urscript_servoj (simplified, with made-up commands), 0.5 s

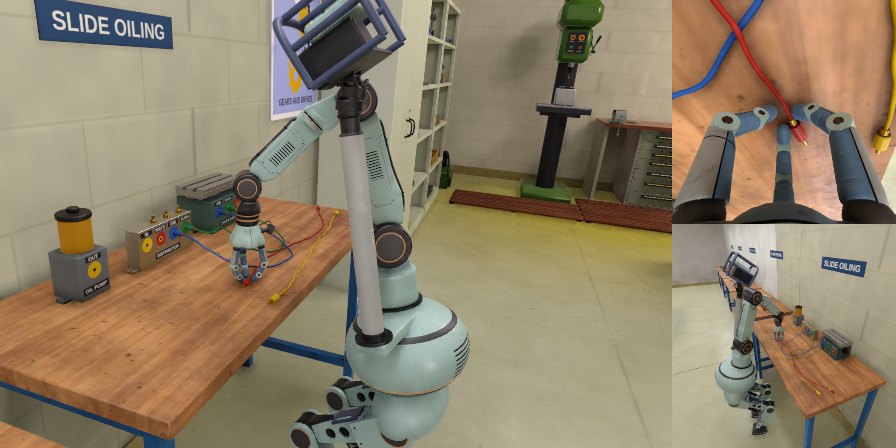R joints -35 1 126 -7 44 -106, 274 204 15, -1 3 -100, -83 56 2, 20, tips 0 -18 146, 16 9 147, -15 8 147. Torso joints 142. Base. Camera -528 1111 575, 48 -82 -32, -85 -52 5
servoj([-0.6164, 0.0112, 2.1999, -0.1274, 0.7608, -1.8436])
rq_move(219)
set_thumb([0.000, -0.018, 0.146])
set_index([0.016, 0.009, 0.147])
set_middle([-0.015, 0.008, 0.147])
set_torso([0.142])
set_base([0.000, 0.000, 0.0000])

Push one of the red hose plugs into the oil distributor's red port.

servoj([-0.6134, 0.0217, 2.2110, -0.1209, 0.7418, -1.8483])
rq_move(246)
set_thumb([0.000, -0.010, 0.146])
set_index([0.010, 0.006, 0.147])
set_middle([-0.008, 0.005, 0.146])
